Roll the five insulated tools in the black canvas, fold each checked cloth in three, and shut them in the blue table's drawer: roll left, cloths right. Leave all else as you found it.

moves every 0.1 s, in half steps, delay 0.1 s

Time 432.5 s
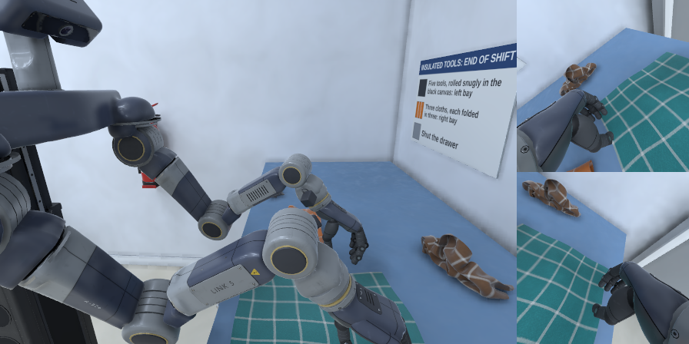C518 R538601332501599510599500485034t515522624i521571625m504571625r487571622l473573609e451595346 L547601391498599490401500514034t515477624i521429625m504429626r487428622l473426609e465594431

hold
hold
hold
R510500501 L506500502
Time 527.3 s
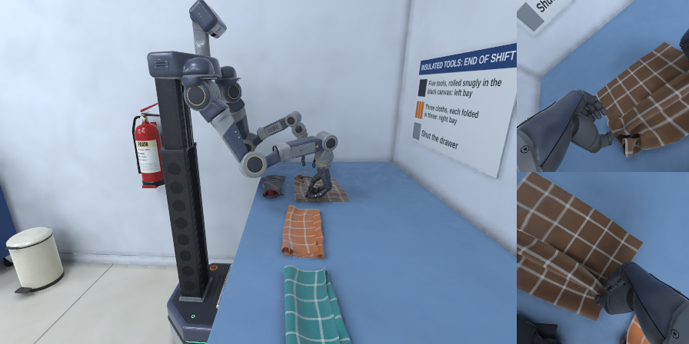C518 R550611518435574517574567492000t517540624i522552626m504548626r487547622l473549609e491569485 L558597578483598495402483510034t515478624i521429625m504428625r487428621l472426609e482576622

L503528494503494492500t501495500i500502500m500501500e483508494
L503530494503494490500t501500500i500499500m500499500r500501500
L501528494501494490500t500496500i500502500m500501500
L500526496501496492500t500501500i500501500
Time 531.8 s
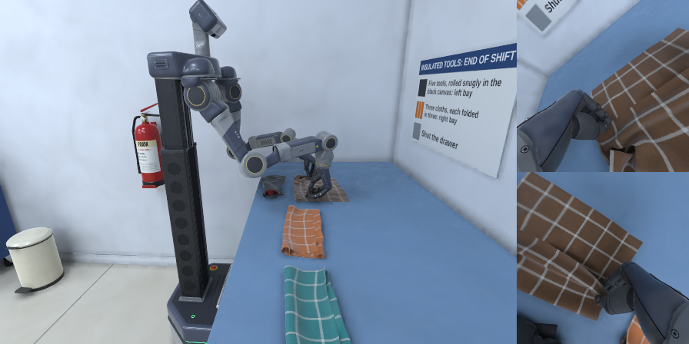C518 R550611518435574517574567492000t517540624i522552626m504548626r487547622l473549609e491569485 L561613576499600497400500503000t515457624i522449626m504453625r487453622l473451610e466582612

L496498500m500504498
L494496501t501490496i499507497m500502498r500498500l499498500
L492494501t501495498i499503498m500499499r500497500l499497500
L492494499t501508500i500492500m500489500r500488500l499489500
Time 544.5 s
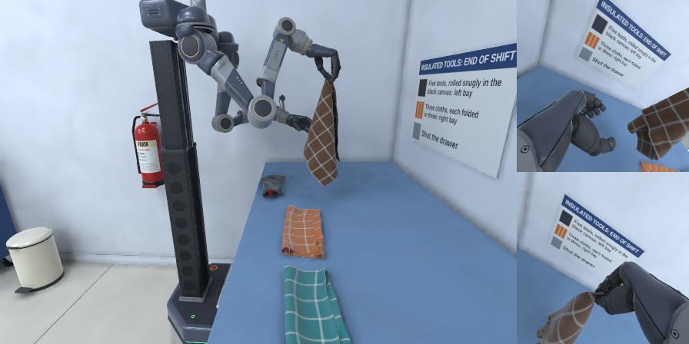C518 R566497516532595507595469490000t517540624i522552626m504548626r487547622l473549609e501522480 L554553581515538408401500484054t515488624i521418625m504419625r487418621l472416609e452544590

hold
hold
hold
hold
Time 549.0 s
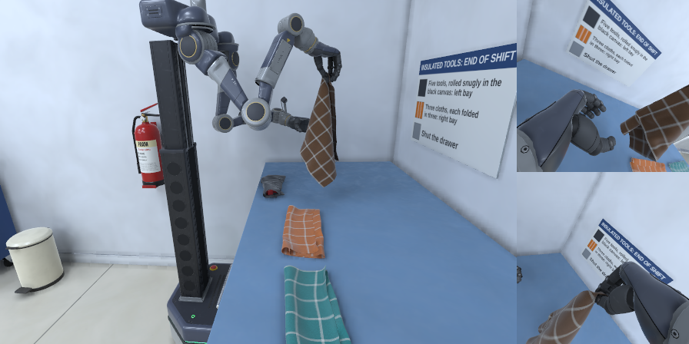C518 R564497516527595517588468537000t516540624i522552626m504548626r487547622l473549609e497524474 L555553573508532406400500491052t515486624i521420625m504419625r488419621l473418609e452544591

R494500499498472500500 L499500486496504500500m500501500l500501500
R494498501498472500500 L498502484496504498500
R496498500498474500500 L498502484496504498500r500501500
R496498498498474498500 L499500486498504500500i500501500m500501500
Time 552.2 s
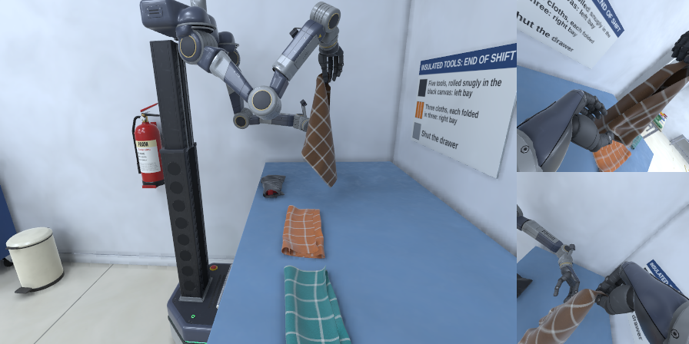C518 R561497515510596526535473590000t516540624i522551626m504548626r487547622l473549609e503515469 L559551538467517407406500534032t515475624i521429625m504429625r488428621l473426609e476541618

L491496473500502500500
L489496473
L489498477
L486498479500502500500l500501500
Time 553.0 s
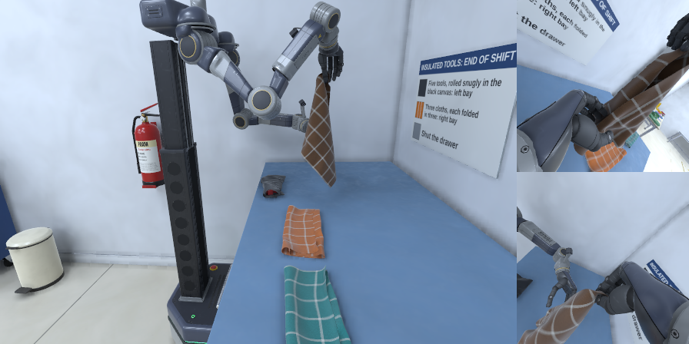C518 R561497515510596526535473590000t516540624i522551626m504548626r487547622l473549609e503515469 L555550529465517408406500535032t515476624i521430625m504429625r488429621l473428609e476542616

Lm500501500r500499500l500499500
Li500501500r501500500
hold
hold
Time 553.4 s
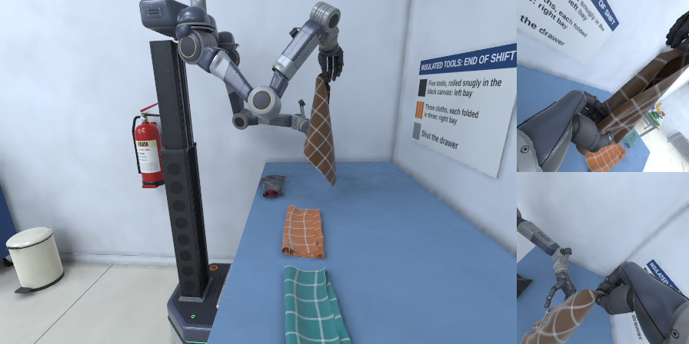C518 R561497515510596526535473590000t516540624i522551626m504548626r487547622l473549609e503515469 L554550528465517408406500535033t515477624i521430625m504430625r488429621l473427609e476542616

hold
hold
hold
hold
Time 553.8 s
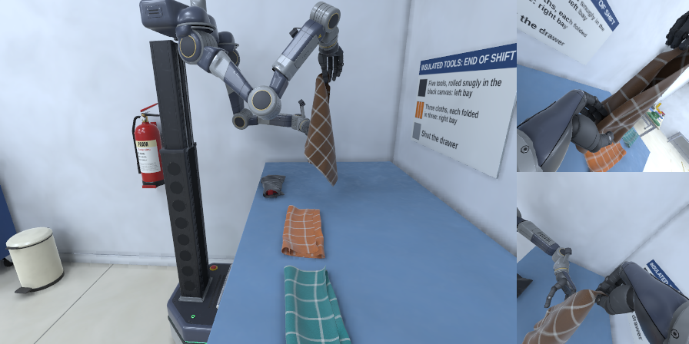C518 R561497515510596526535473590000t516540624i522551626m504548626r487547622l473549609e503515469 L554550528465517408406500535032t515477624i521430625m504430625r488429621l473427609e476542616

hold
hold
hold
hold
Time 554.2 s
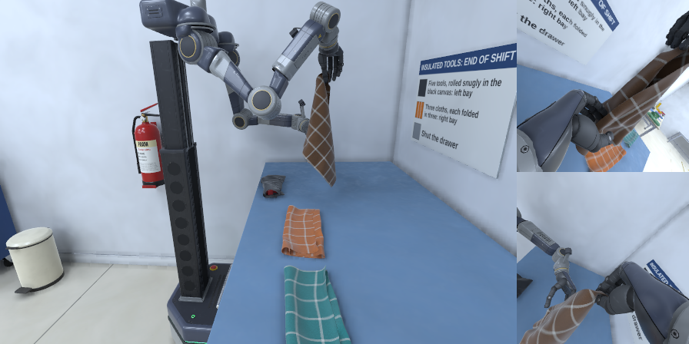C518 R561497515510596526535473590000t516540624i522551626m504548626r487547622l473549609e503515469 L554550528465517408406500535032t515477624i521430625m504430625r488429621l473427609e476542616

hold
hold
hold
hold
hold
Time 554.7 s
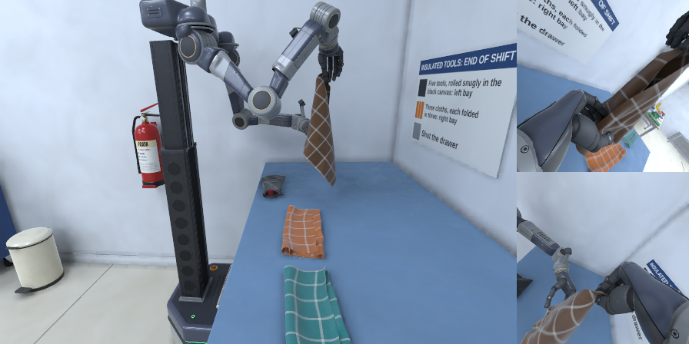C518 R561497515510596526535473590000t516540624i522551626m504548626r487547622l473549609e503515469 L554550528465517408406500535032t515477624i521430625m504430625r488429621l473427609e476542616

hold
hold
hold
L496500496t500499500i500501500m500501500r500501500l500501500
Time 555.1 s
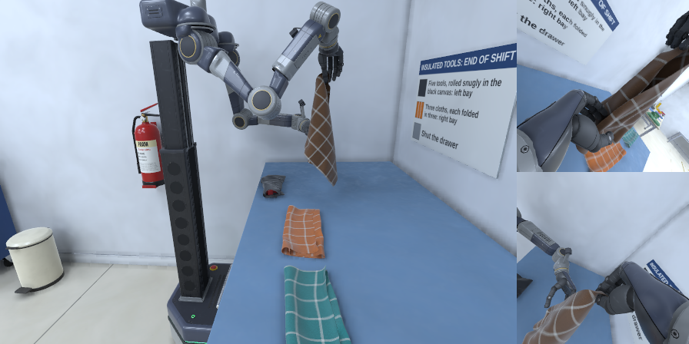C518 R561497515510596526535473590000t516540624i522551626m504548626r487547622l473549609e503515469 L554550528465517408406500535032t515477624i521430625m504430625r488429621l473427609e476542616

L493500495t500496500i500505500m500505500r500505500l500505500
L494498497
L496498498t500496500i500505500m500505500r500505500l500505500
Lt500496500i500505500m500505500r500505500l500505500
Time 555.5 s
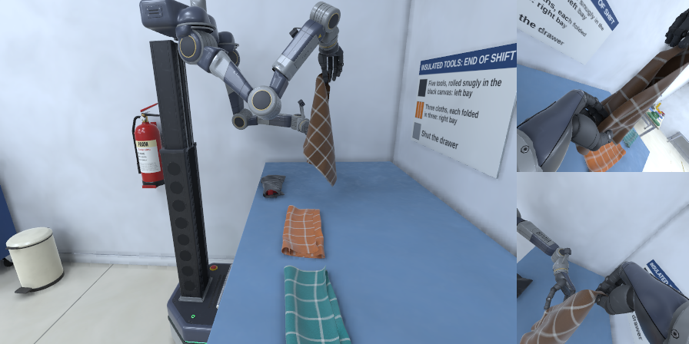C518 R561497515510596526535473590000t516540624i522551626m504548626r487547622l473549609e503515469 L553550527465517408406500535024t515474624i521434625m504434625r488434621l473431609e476542615

Li500505500m500505500r500505500l500505500
Lt500496500i500505500m500505500r500505500l500505500
Lt500496500i500505500m500505500r500505500l500505500
Lt500496500i500505500m500505500r500505500l500506500
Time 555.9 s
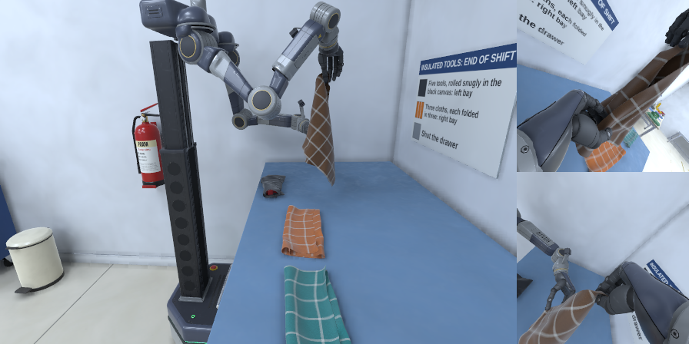C518 R561497515510596526535473590000t516540624i522551626m504548626r487547622l473549609e503515469 L553550527465517408406500535014t515469624i521441625m504440625r488440622l472438609e476542615

Lt500496500i500505500m500505500r500505500l500506500
Lt500496500i500505500m500505500r500505500l500506500
Lt500496500i500506500m500505500r500505500l500506500
Lt500496500i500506499m500505500r500505500l500506500
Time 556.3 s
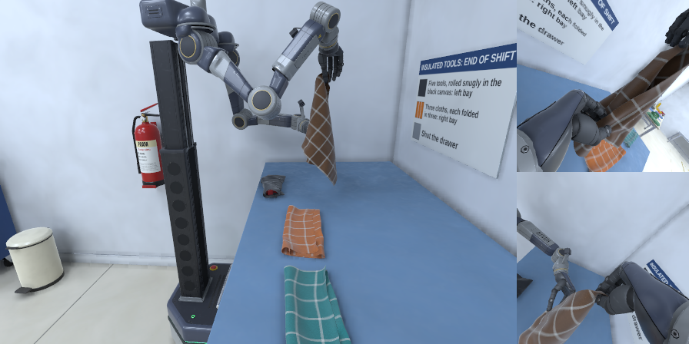C518 R561497515510596526535473590000t516540624i522551626m504548626r487547622l473549609e503515469 L553550527465517408406500535003t515464624i521447626m504447625r488446622l472445610e476542615

Lt500495500i500506498m500505500r500505500l500505500
Lt500494500m500505500r500504500
Lt500493500
Lt501492497m500503498
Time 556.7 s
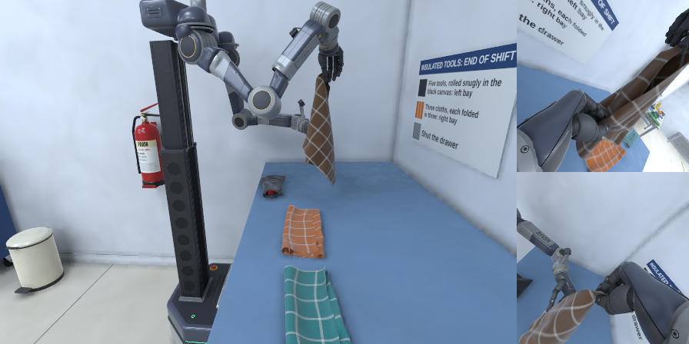C518 R561497515510596526535473590000t516540624i522551626m504548626r487547622l473549609e503515469 L554550527465517408406500535000t515463626i522449626m504451627r488452622l472451610e476542615

Lt501486495i498508497m501505497
Lt502481493i498511496m501507496
Lm501506497
hold
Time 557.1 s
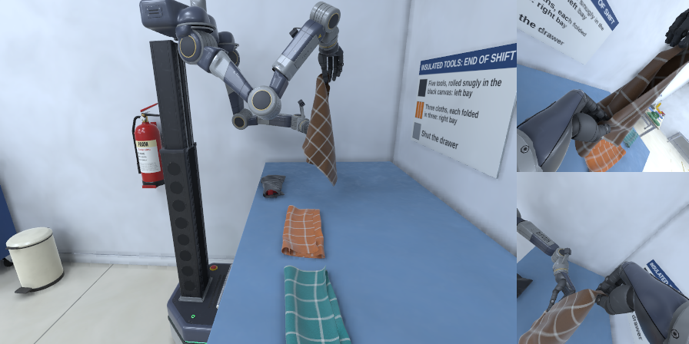C518 R561497515510596526535473590000t516540624i522551626m504548626r487547622l473549609e503515469 L554550527465517408406500535000t514462625i521450626m504452626r488453622l472451610e476542615

hold
hold
L498498502
R498500500500502498500 L499496508502500498500
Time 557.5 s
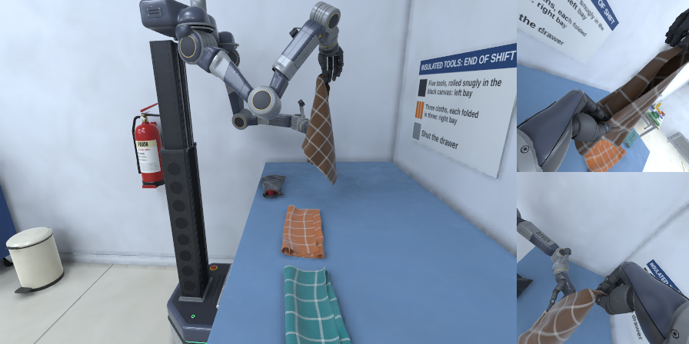C518 R561497515510596526535473590000t516540624i522551626m504548626r487547622l473549609e503515469 L553550527465517408406500535000t514462625i521450626m504452626r488453622l472451610e476542615

R500500500502506498500 L502492516506498495500
R500498500502510498500 L503490524509496493500
R500498498502514498500 L506486534513494493500
R504500498504518498500 L508482541517492490500e494498515
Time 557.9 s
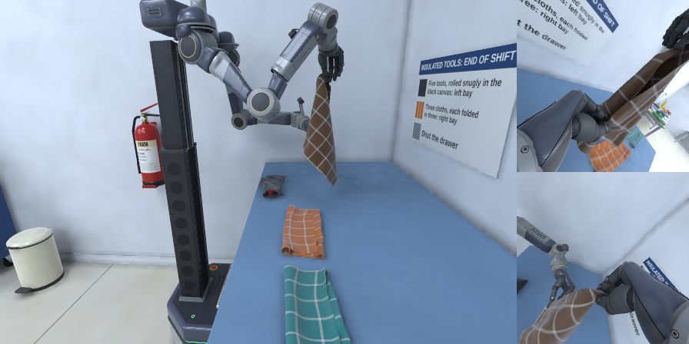C518 R562497515513596526539471587000t516540624i522551626m504548626r487547622l473549609e502516469 L555549531468523408406502533000t514462625i521450626m504452626r488453622l472451610e474542616

R506500497504520498500 L511478545519490488500
R508498495504522498500 L515476547519490488500
R508500495504522498500 L515476545519492488500
R510500497504522496500 L516476540519492486500
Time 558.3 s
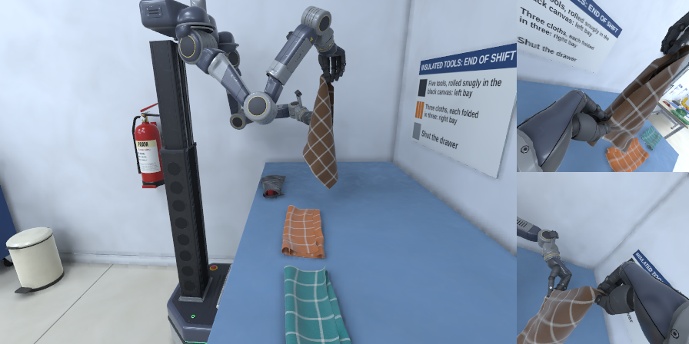C518 R564497514518595526552468579000t516540624i522552626m504548626r487547622l473549609e500519470 L558545541477538411404506527000t514462625i521450626m504452626r488453622l472451610e472542618

R510502497504522496500 L518474538519490486500
R510502497504522498500 L520474536519490488500
R512500497504522498500 L520472534521490488500
R512500497504520496500e490508499 L520472532521492488500
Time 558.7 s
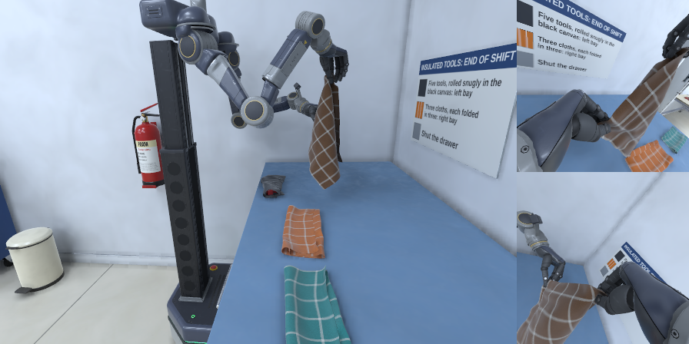C518 R567498513525594525564465568000t516540624i522552626m504548626r487547622l473549609e497522471 L563540550488553416403512521000t514462625i521450626m504452626r488453622l472451610e473541621

R512500497504520496500 L521472530519492488500
R515502494504520498500 L523470528517492488500
R517502494504520498500 L525468527517492488500
R517502494504520496500 L527468527517490488500e531480529
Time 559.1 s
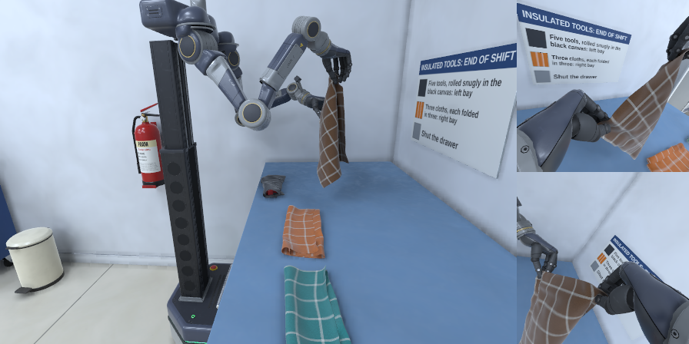C518 R571498512530592524573461557000t516540624i522552626m504548626r487547622l473549609e495524471 L569534557498565424403518517000t514462625i521450626m504452626r488453622l472451610e477539625

R518502496504520496500 L529468527517490488500
R520502496504520498500 L531468525519492488500
R522502496504518498500 L532466521519492488500
R524504495504518498500 L532466519517490488500
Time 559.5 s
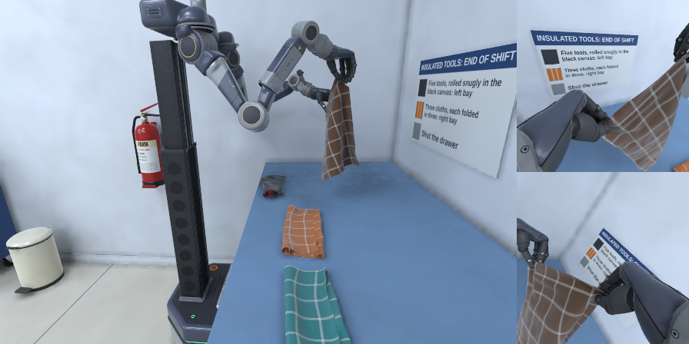C518 R576499511536591521580458544000t516540624i522552626m504548626r487547622l473549609e494525473 L577528563510575434404524514000t514462625i521450626m504452626r488453622l472451610e484535631

R524504495504520496500 L534466516517490488500
R526504495502520496500 L534468513517492488500
R525502493502520498500 L533468509517492488500
R525502493504520498500 L535468504517492488500
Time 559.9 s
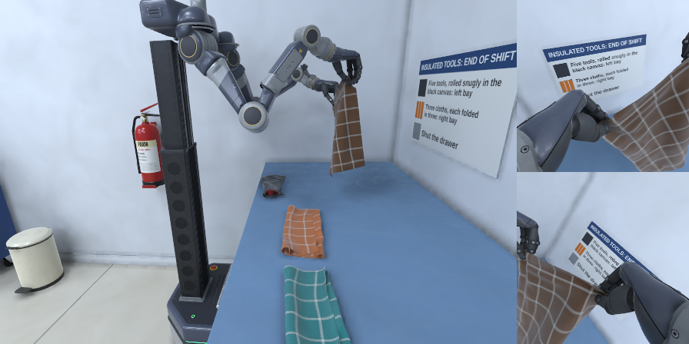C518 R583500510541590517584456531000t516540624i522552626m504548626r487547622l473549609e494526476 L585521566520581445405531511000t514462625i521450626m504452626r488453622l472451610e493529634

R528502495504518496500 L536470502517492488500
R530504495504518496500 L536472500517492488500
R532502495504516498500 L536472498515492490500
R532502495502516498500 L538472498515492490500e542468498
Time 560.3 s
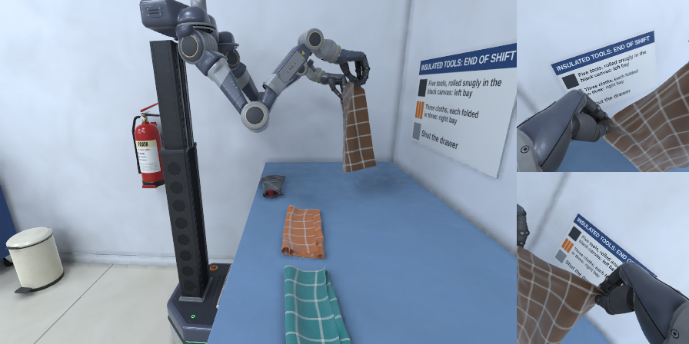C518 R590501508545588514587453517000t516540624i522552626m504548626r487547622l473549609e495526478 L594515567530585458408537510000t514462625i521450626m504452626r488453622l472451610e502523635

R534502494502518498500 L538472498515492488500e540466496
R536502494504516496500 L538474496515492488500
R538502494504516496500 L540474498515492490500
R538504494502518498500 L542474498515492490500
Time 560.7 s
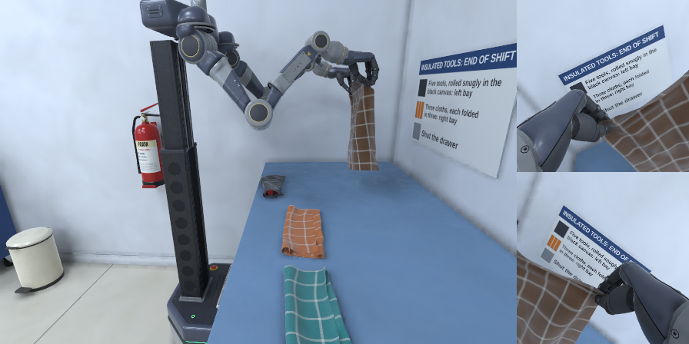C518 R598502507548587511587452506000t516540624i522552626m504548626r487547622l473549609e498525480 L604509567539587470410543509000t514462625i521450626m504452626r488453622l472451610e510517633

R538502494502516498500 L542474496513492489500
R536502496502514496500 L536478496511494491500
R530502497502512498500 L530482497511494493500
R520500498502510498500 L522486498509496493500
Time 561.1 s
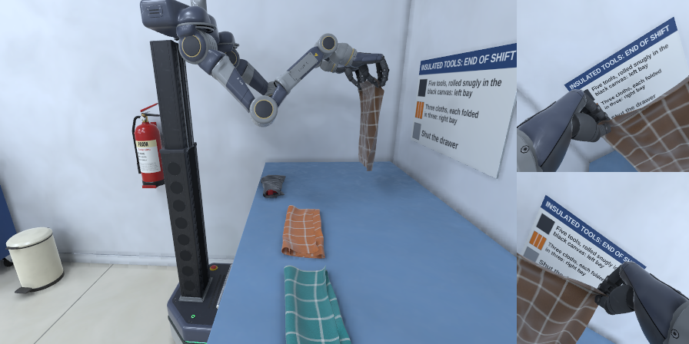C518 R607503506550586506587450495000t516540624i522552626m504548626r487547622l473549609e502522483 L614504567546587480413548509000t514462625i521450626m504452626r488453622l472451610e517511630

R512498497502506498500 L512490499506498495500
L504494500
R498498500
hold
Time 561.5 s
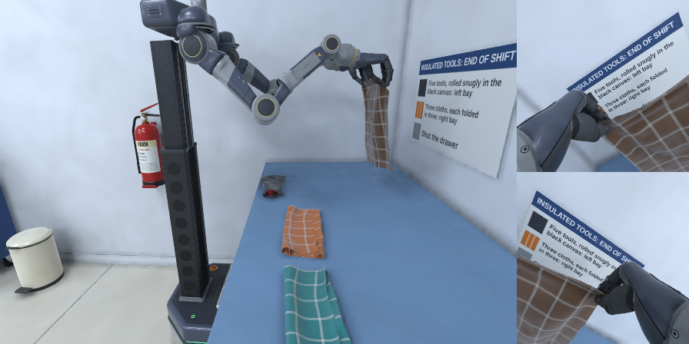C518 R610503505551586505586450491000t516540624i522552626m504548626r487547622l473549609e503521484 L617503567548586484414550509000t514462625i521450626m504452626r488453622l472451610e520508628

hold
hold
hold
hold
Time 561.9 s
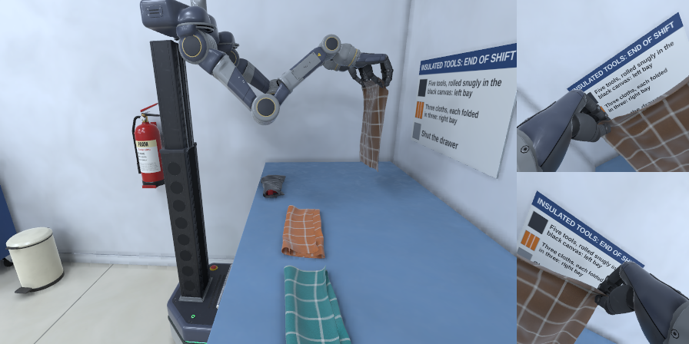C518 R610503506551586505586450491000t516540624i522552626m504548626r487547622l473549609e503521484 L617503567548586484414550509000t514462625i521450626m504452626r488453622l472451610e520508628

R496498496
hold
hold
hold
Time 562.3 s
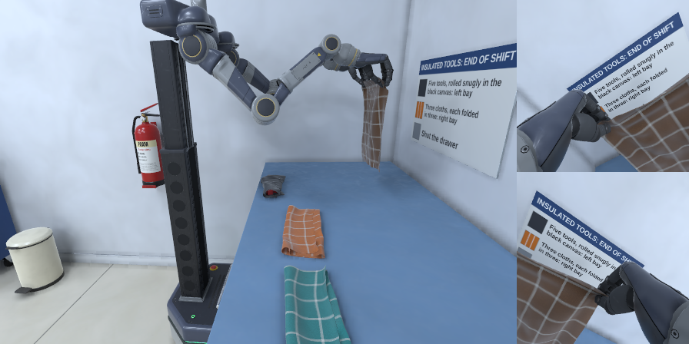C518 R610503505551586505586450491000t516540624i522552626m504548626r487547622l473549609e503521484 L617503567548586484414550509000t514462625i521450626m504452626r488453622l472451610e520508628

R498504500 L496502500
R498514500e504512498 L496514500e502510502
R496530500e504528496 L498530500e504526502
R496542498e502540498 L498542500e502540500
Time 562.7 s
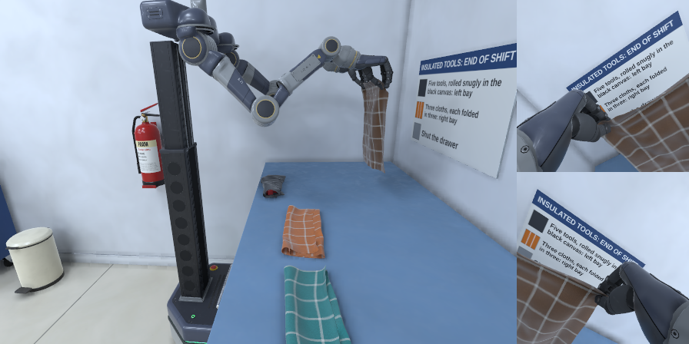C518 R610506505551586505586450491000t516540624i522552626m504548626r487547622l473549609e503522484 L616506567548586484414550509000t514462625i521450626m504452626r488453622l472451610e520509628

R498550498e498544502 L498550498e498546498
R498548500e498542502 L498548498e498546498
R496540500e502538500 L498540500e502540498
R496536500e504538500 L496536500e502538498
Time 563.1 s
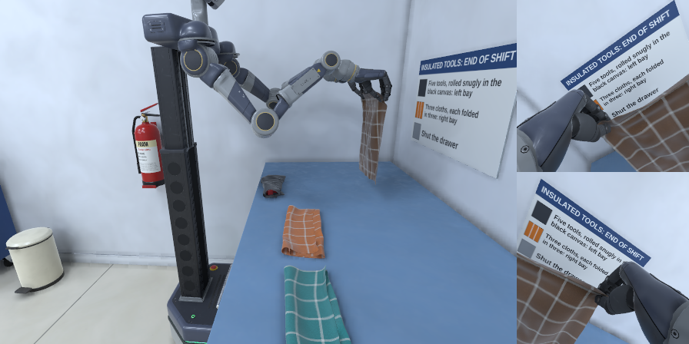C518 R610517505551586505586450491000t516540624i522552626m504548626r487547622l473549609e502532484 L617516567548586484414550509000t514462625i521450626m504452626r488453622l472451610e519519628

R498536498e504538502 L496536500e502538498
R498536498e504536502 L496536500e502538498
R498536500e504536500 L498536498e502536498
R498528500e508532499 L498530498e506532499
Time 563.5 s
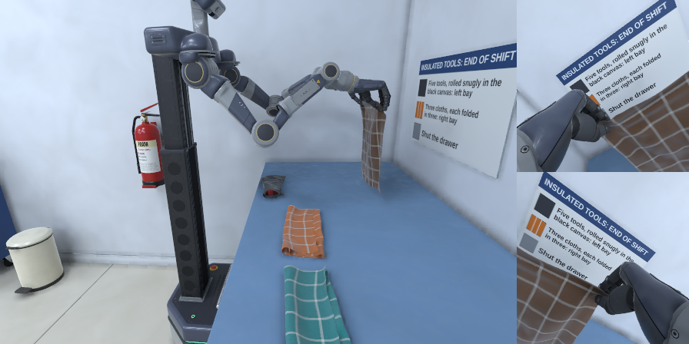C518 R610525505551586505586450491000t516540624i522552626m504548626r487547622l473549609e502541484 L617525567548586484414550509000t514462625i521450626m504452626r488453622l472451610e519528628

R496514500e508520499 L498514500e506520499
R496502500 L496502500e504506498
Le502498498
hold
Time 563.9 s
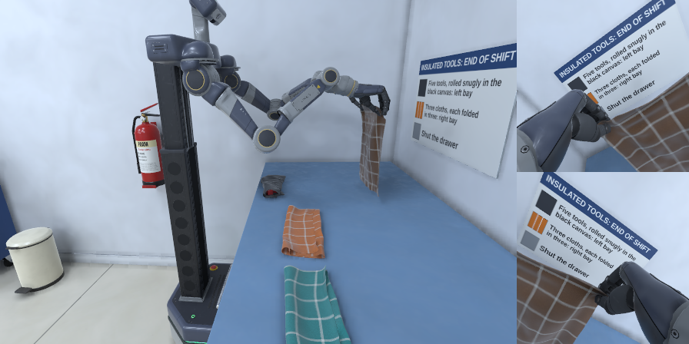C518 R610528505551586505586450491000t516540624i522552626m504548626r487547622l473549609e503546484 L617528567548586484414550509000t514462625i521450626m504452626r488453622l472451610e520533629

hold
hold
R498498498 L498498500
Re508502501 Le506502497
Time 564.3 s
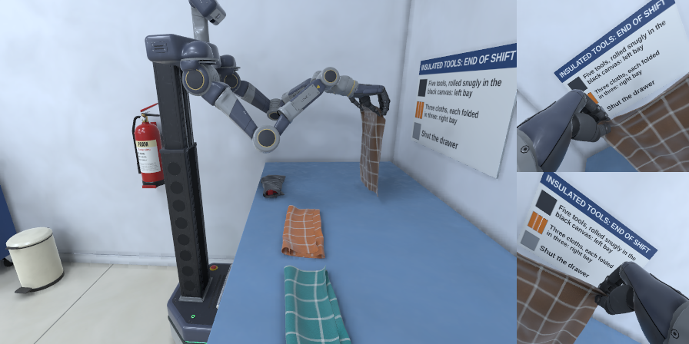C518 R610528505551586505586450491000t516540624i522552626m504548626r487547622l473549609e503546484 L617528567548586484414550509000t514462625i521450626m504452626r488453622l472451610e520533629

Re512508501 L498496500e510506499
Re516510500 Le512510499
R498496500e518512498 Le512512497
Re518514500 Le514514497
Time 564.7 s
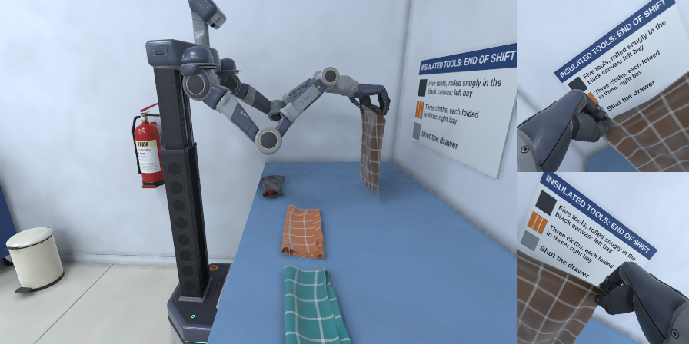C518 R610528505551586505586450491000t516540624i522552626m504548626r487547622l473549609e505548484 L617528567548586484414550509000t514462625i521450626m504452626r488453622l472451610e521534629

Re518514500 Le514514499
Re518512500 Le512512499
Re514510501 Le510510497
R496500500e512508499 L496500498e508508497
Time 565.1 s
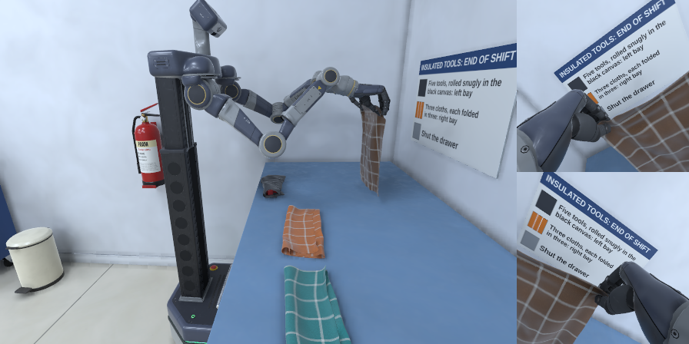C518 R610528505551586505586450491000t516540624i522552626m504548626r487547622l473549609e508551484 L617528567548586484414550509000t514462625i521450626m504452626r488453622l472451610e524537629

Re508506499 Le506506497
hold
R498498498
L498498500
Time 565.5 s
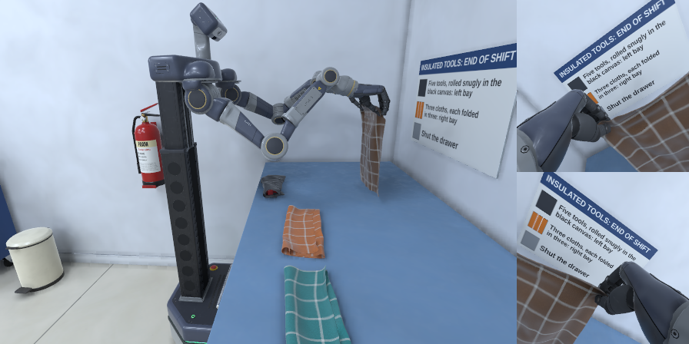C518 R610528505551586505586450491000t516540624i522552626m504548626r487547622l473549609e510553483 L617528567548586484414550509000t514462625i521450626m504452626r488453622l472451610e525539628

hold
hold
hold
hold
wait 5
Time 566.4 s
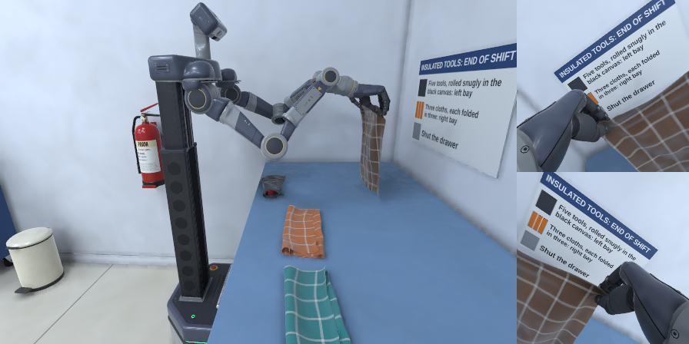C518 R610528505551586505586450491000t516540624i522552626m504548626r487547622l473549609e510553483 L617528567548586484414550509000t514462625i521450626m504452626r488453622l472451610e525539628

hold
hold
hold
hold
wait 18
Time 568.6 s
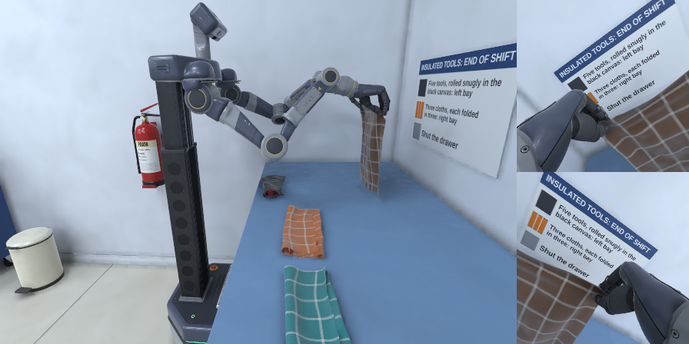C518 R610528505551586505586450491000t516540624i522552626m504548626r487547622l473549609e510553483 L617528567548586484414550509000t514462625i521450626m504452626r488453622l472451610e525539628

hold
hold
hold
hold
hold
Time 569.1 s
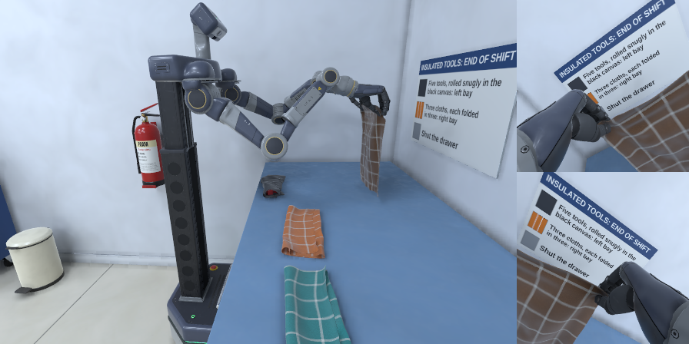C518 R610528505551586505586450491000t516540624i522552626m504548626r487547622l473549609e510553483 L617528567548586484414550509000t514462625i521450626m504452626r488453622l472451610e525539628

hold
hold
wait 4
R496500498 L496502500
R496504498 L496504500
